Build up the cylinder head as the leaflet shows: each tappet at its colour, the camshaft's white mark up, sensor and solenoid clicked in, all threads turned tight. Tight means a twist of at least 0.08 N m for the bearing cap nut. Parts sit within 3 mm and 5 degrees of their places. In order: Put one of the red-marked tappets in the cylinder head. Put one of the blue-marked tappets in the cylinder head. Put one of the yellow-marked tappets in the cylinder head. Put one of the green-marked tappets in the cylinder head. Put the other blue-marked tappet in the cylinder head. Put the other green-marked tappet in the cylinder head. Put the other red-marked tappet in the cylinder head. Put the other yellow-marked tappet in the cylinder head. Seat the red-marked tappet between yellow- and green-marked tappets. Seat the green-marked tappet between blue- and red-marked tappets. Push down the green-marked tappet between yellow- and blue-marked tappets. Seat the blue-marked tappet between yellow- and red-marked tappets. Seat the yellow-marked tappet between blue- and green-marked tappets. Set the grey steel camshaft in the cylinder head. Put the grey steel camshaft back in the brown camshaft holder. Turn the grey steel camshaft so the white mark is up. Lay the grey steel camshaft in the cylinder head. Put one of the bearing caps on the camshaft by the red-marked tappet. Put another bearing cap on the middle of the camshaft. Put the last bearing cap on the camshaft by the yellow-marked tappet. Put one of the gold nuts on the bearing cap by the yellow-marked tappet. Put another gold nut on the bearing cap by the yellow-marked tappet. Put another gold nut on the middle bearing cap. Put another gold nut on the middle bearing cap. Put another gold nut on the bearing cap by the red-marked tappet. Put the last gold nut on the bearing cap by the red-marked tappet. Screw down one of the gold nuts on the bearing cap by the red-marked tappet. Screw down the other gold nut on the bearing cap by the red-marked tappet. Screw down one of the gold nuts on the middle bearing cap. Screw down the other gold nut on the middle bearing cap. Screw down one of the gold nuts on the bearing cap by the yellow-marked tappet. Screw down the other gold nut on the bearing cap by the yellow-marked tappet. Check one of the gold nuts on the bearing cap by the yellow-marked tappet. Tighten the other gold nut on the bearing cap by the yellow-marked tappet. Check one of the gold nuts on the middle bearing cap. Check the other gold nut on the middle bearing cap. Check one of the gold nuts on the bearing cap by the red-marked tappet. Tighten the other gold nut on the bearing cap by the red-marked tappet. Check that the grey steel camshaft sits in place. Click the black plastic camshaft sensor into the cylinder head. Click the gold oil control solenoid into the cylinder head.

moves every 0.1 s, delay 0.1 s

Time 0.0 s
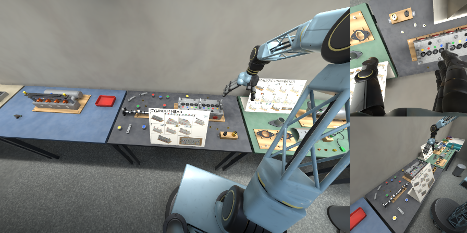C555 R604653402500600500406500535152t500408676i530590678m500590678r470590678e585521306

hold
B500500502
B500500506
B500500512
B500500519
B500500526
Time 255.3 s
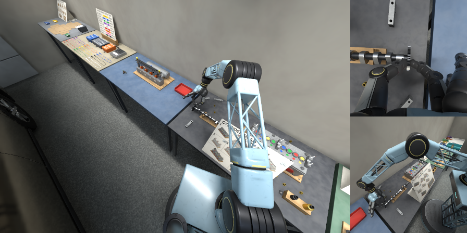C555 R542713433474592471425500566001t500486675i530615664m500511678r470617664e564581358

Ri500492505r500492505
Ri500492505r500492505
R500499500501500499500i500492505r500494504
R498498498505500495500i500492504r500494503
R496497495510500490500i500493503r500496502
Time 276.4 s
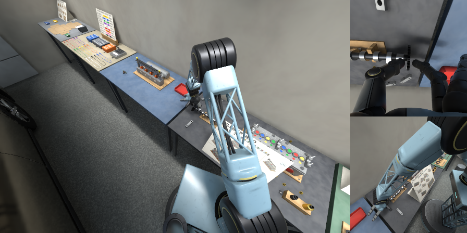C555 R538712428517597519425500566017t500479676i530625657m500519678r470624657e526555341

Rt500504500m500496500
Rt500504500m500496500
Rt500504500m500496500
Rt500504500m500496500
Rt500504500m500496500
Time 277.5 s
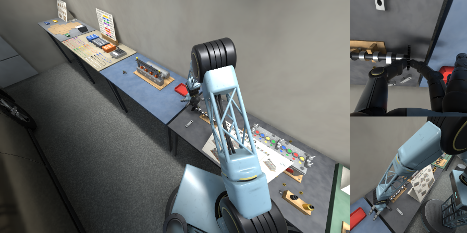C555 R538713428517597519425500566002t500486675i530618663m500511677r470618663e526555341

Ri500492506r500492506
Ri500492505r500492505
R501499500499500501500i500492505r500492505
R502499502495500505500i500494504r500492505
R504499505490500509500i500493504r500492505
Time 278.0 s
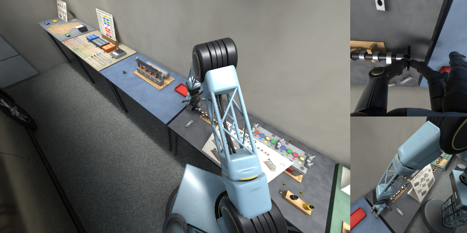C555 R539712428516597518425500566001t500486675i530606671m500511677r470606671e527555342

R506499506487500511500i500496502r500494503
R506499506486500512500
R505500506487500513500i500498501
R506500506487500513500i500497501r500497501
R506501506486500513500
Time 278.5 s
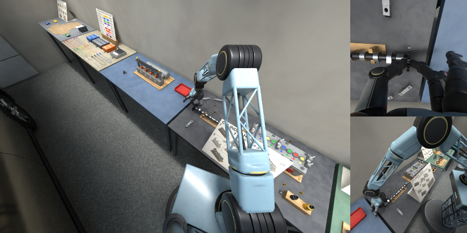C555 R540712430496600495425500566001t500486675i530600674m500511677r470598675e550562350

R505501506486500513500
R505502505487500513500i500497501r500498501
R505502505488500512500
R504501503492500507500
Rt500509496m500487494
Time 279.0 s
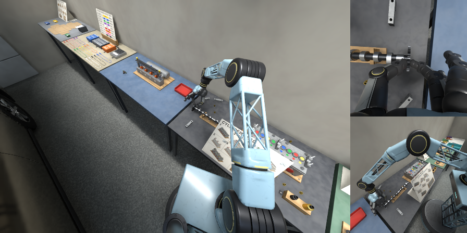C555 R542713432476593472425500566001t500486675i530596676m500511677r470595676e566579357

Rt500503499i500501500m500495498
R500500500t500499500m500501500r500501500
hold
Rt500499500
Rt500499500m500500499
Rt500497500m500503500
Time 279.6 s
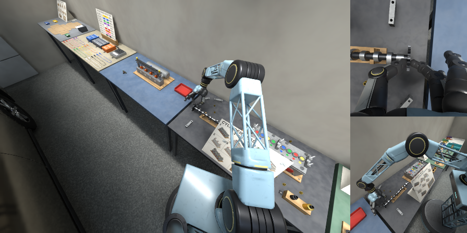C555 R543713433475592471425500566005t500484675i530597676m500513677r470596676e568582358

Rt500492500i500509495m500508500r500509495
Rt500491500i500517490m500510501r500519489
Ri500518489r500520487
Ri500516489r500515489
Ri500512491r500512491
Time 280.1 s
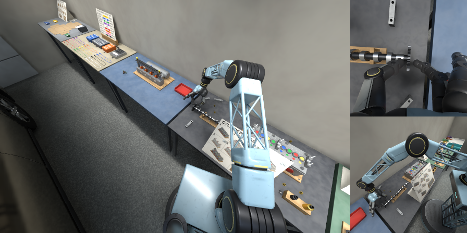C555 R543713433475592471425500566024t500476676i530613666m500523678r470614666e567582358

Ri500508493r500508493
Ri500505496r500505496
hold
Rr500504496
Rr500502498
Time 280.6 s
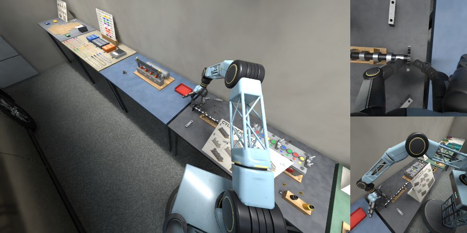C555 R543713433475592471425500566025t500475676i530625657m500523678r470623658e567582358

R500499499501500500500r500502498
R498499497505500496500r500503497
R496498496510500491500
R494497495513500488500
R495497494514500488500
R496498494514500488500r500504496
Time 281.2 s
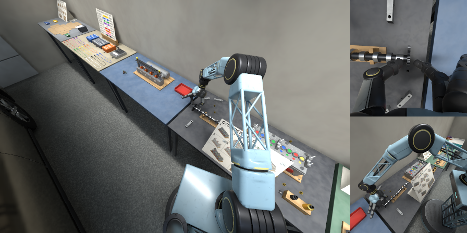C555 R541713432485597483425500566025t500475676i530625657m500523678r470622659e561571355

R495498494514500488500
R494498494513500488500
R494499494513500487500
R495500494514500487500
R495500495513500488500
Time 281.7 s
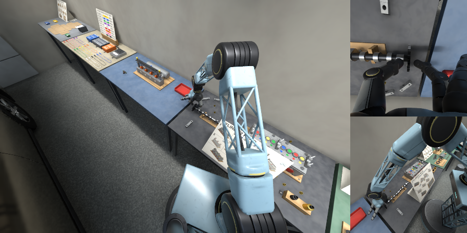C555 R539712429506600507425500566025t500475676i530625657m500523678r470622659e542557346

R497500497508500493500
hold
hold
Rt500501500m500498500r500503498
Rt500504500m500495500
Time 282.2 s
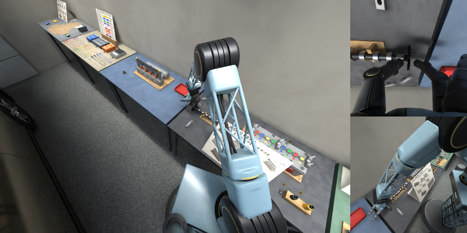C555 R538712428516597519425499566025t500475676i530625657m500523678r470622659e527555342

hold
Rt500504500m500495500
Rt500504500m500495500
Rt500504500m500495500
Rt500504500m500495500
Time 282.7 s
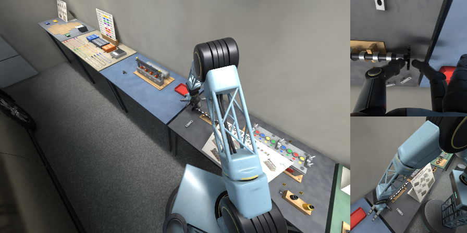C555 R539712428517597519425500566015t500479675i530625657m500517678r470624657e527555342

Rt500504500m500495500
Rt500504500m500495500
Rt500504501m500498500
Rt500499500
Rt500504498i500499501m500491496r500498502
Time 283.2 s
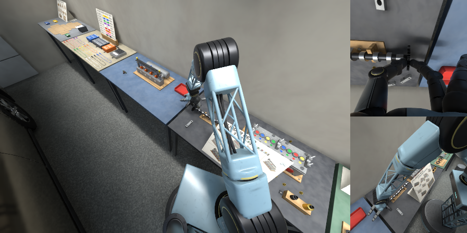C555 R538712428517597519425500566005t500484676i530625657m500512679r470625657e527555342

R500500500t500509496i500495504m500483493r500493506
Rt500512495i500491507m500479490r500493506
Rt500512495i500492506r500492506
Rt500512495i500492506r500492506
Ri500492505r500492506
Ri500492505r500492505
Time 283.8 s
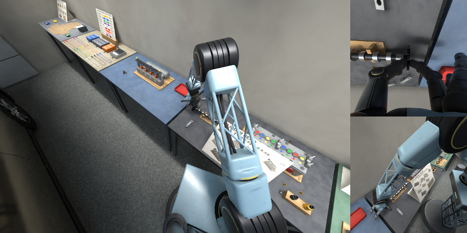C555 R538713428517597519425500566001t500485675i530615665m500510678r470615665e527555342

Ri500492505r500492505
R501499500499500500500i500492505r500492505
R503499502495500504500i500492505r500492505
R504499504490500509500i500492504r500493504e542506513
R506499505487500512500e550511515
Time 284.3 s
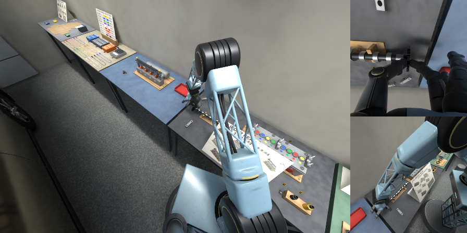C555 R539712428515598516425500566001t500485675i530602673m500510678r470603673e532555343

R506499505486500512500i500496502
R506499505486500512500
R506500506487500513500i500498501r500498501
R506501506487500513500
R506501506487500513500
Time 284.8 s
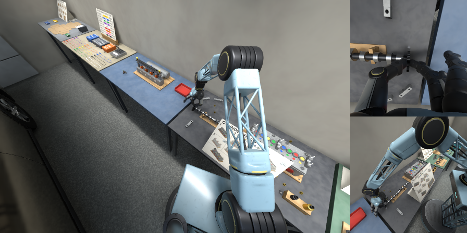C555 R541712430494600492425501566001t500486675i530596676m500510678r470598675e554564351

R506502506486500512500
R505502505487500512500
R503501503492500508500
Rt500509496m500485493
Rt500503499m500495498
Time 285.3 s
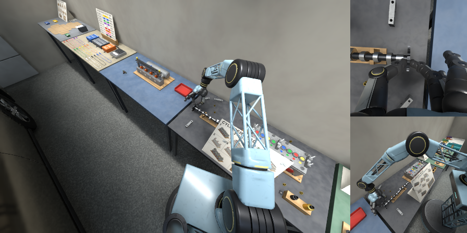C555 R542713432475592471425500566001t500485675i530595676m500510678r470597676e567581358

Rt500499500m500501500
hold
Rt500499500
Rt500499500m500500499
Rt500497500m500502500
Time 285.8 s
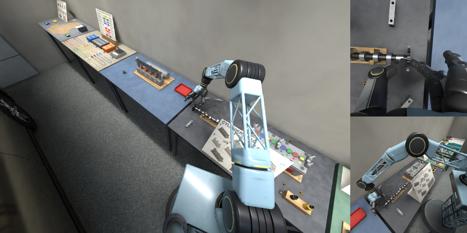C555 R543713433474592471425500566005t500484676i530595676m500512678r470597676e568581358

Rt500493500i500510495m500509500r500509495
Rt500490500i500517491m500512500r500516490
Rt500493500i500520488m500509500r500516490
Ri500515489m500504500r500516489
Rt500499500i500512491r500513490
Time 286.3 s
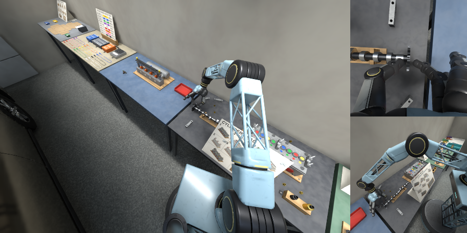C555 R543713433474592471425500566024t500475676i530611668m500523678r470610668e568582358

Ri500509493r500509493
Rr500505496
Ri500502498r500502498
hold
Ri500501499r500501499
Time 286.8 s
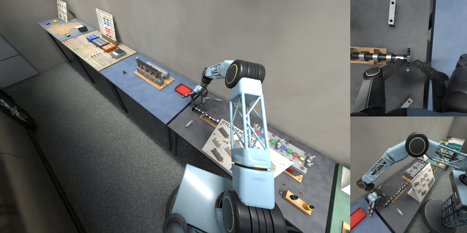C555 R542713433474592471425500566026t500474676i530624658m500523678r470624658e568582358

R501499500i500503497r500504496
R502495502
R503490503
R504486504
R503484504501500499500
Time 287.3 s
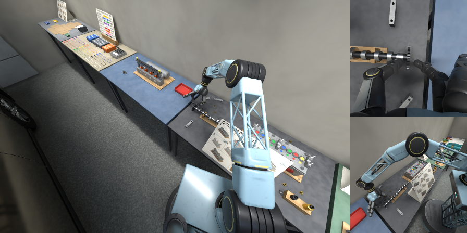C555 R543711433474592471425500566026t500474676i530622659m500523678r470622659e568581358

R500484501505500495500
R496485496510500491500
R493489492513500489500
R492494490514500488500
R492498490513500488500
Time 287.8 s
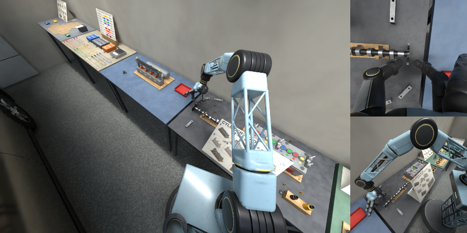C555 R543703433485597483425500566026t500474676i530622659m500523678r470622660e562567352

R492498491512500488500
R495498494508500492500
hold
hold
hold
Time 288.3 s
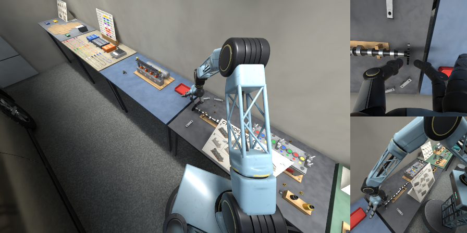C555 R540702430500600500425500567026t500474676i530622659m500523678r470622660e550554345

hold
hold
hold
R499500500
hold
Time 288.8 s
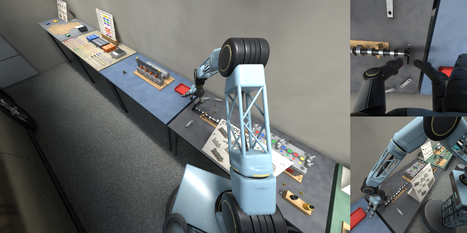C555 R540703430500600500425500566026t500474676i530622659m500523678r470622660e550554345

hold
hold
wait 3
R497501496506500495500
R494501491511500490500
R490500488513500488500
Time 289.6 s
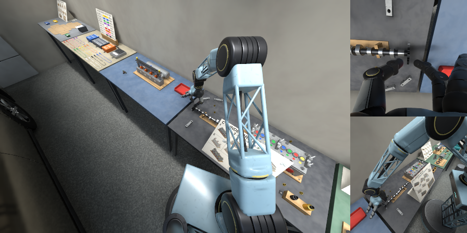C555 R539703429505600505425500566026t500474676i530622659m500523678r470622660e546553344

R492502491513500489500e456488484
R497509496508499493500
R501514501
R503516503
R503515503
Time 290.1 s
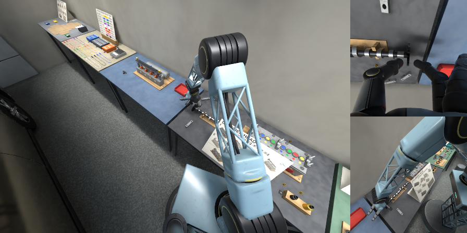C555 R537708427517597519425500566026t500474676i530622659m500523678r470622660e531550339

R502512502
R502508502
R501505500
hold
hold
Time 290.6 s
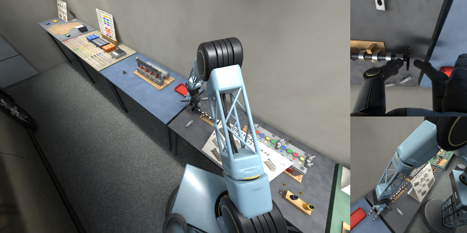C555 R538713428517597519425500566026t500474676i530622659m500523678r470622660e530555342

Rt500502500i500502498m500498500r500503497
Rt500505500m500495500
hold
Rt500505500i500503497m500495500
Rt500505500m500495500
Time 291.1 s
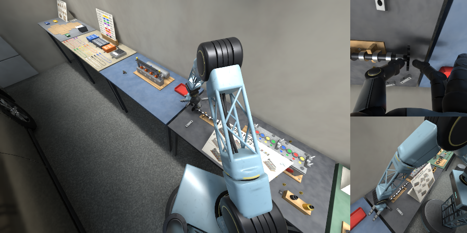C555 R538713428517597519425500566018t500478676i530621660m500519678r470621660e530555342

Rt500505500m500495500
Rt500505500m500495500
Rt500505500m500495500
Rt500501500m500495500
Rt500499500m500495500
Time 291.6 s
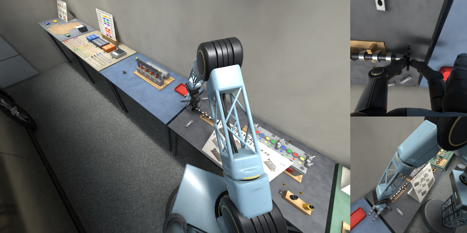C555 R538713428517597519425500566005t500484676i530621660m500512678r470621660e530555342

Rt500504499m500495498r500503497
Rt500509496i500501499m500489494r500500499
R501500500t500514494i500496503m500482491r500496503
Rt500514494i500493505m500481491r500494505
Ri500493505m500481491r500495504
Ri500496503r500496503
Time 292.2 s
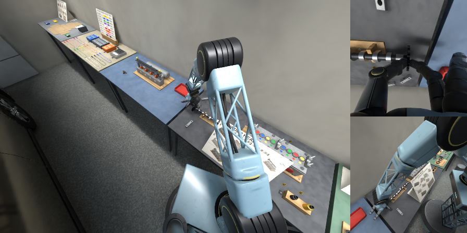C555 R538713428517597519425500566001t500485675i530611668m500510678r470613667e530555342

hold
Ri500501499r500497502
hold
hold
Rr500499501
hold
